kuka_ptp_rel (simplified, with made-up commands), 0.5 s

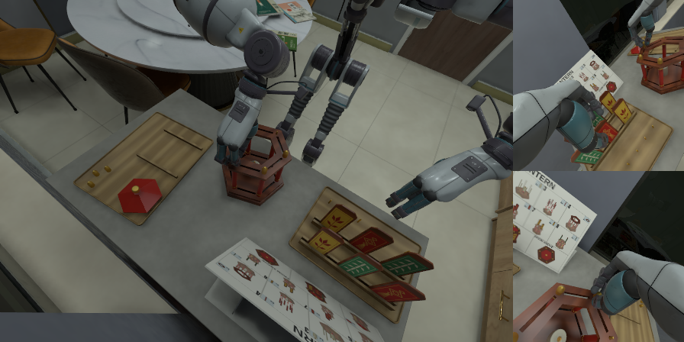R joints 118 30 -109 114 51 -75 93, 685 5 205, 0 -4 -100, 100 -1 0, 4, tips 21 45 153, 34 68 154, 9 72 154. L joints 112 90 -96 124 80 -50 13, 567 404 254, 0 -1 -100, -91 41 0, 40, tips 22 -28 153, 34 -88 155, 9 -88 154. Torso joints 498. Base. Camera 970 216 704, -48 -24 -85, -57 81 9

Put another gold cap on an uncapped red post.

R: PTP_REL {A1 -0.81, A2 -0.16, A3 -0.20, A4 -0.28, A5 -0.88, A6 0.16, A7 0.27}
R: GRIP(0.0)
L: PTP_REL {A1 -0.01, A2 0.02, A3 -0.01, A4 -0.03, A5 0.04, A6 0.03, A7 -0.06}
L: GRIP(40.3)
